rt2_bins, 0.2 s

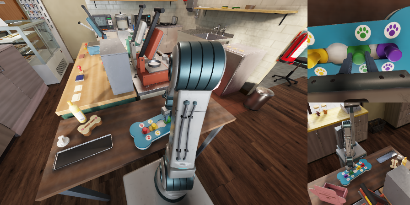R 369 -150 55, 0 0 -100, 11 -99 0, 29. Base. Camera -1 118 639, 66 -28 -69, -39 -92 0

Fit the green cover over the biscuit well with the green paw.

0 129 121 128 128 128 128 255 128 128 128
